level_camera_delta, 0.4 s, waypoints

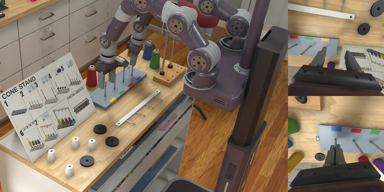R 44 1108 1820, -9 100 3, -28 0 -96, 7. L -75 1056 1543, -1 100 0, -59 -1 -80, 60. Base. Camera 1188, 5 59 81, 100 -9 0

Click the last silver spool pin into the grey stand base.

R500509500500500500493 L500500500 B500500500
